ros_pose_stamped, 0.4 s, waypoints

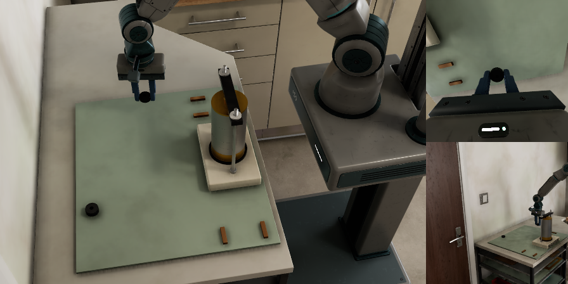R 557 -110 76, 0 0 -100, 99 -17 0, 28. Base. Camera 580 893 1059, -13 -63 -76, -98 19 0
pose: {position: {x: 0.5570, y: -0.1104, z: 0.0758}, orientation: {x: 0.764, y: 0.645, z: 0.002, w: 0.001}}
gripper: {position: 0.0282}
base: {forward: 0.0000, left: 0.0000, turn_left: 0.000}

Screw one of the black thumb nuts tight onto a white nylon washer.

pose: {position: {x: 0.4918, y: -0.0652, z: 0.1681}, orientation: {x: 0.582, y: 0.813, z: 0.000, w: 0.001}}
gripper: {position: 0.0000}
base: {forward: -0.0001, left: 0.0000, turn_left: 0.000}
